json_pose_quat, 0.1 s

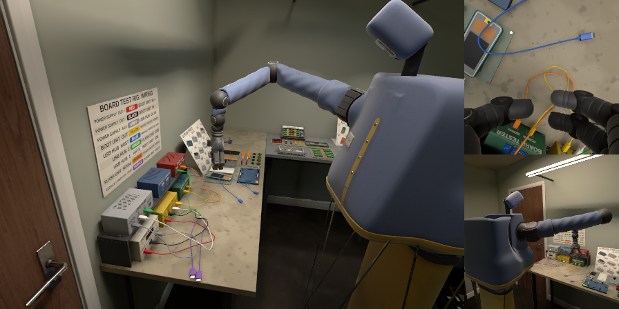R 661 -403 172, 1 0 -100, -36 93 -1, 18, tips 0 -21 158, 15 20 160, -15 19 160. Base. Camera 532 771 739, 4 -92 -38, -100 -6 5
{"arm": {"position": [0.661, -0.403, 0.172], "rotation": [0.007, -0.182, 0.983, -0.002], "gripper": 0.018, "thumb": [0.000, -0.021, 0.158], "index": [0.015, 0.020, 0.160], "middle": [-0.015, 0.019, 0.160]}, "base": [0.000, 0.000, 0.000]}

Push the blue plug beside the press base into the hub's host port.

{"arm": {"position": [0.627, -0.411, 0.153], "rotation": [0.003, -0.338, 0.941, -0.001], "thumb": [0.000, -0.021, 0.159]}}
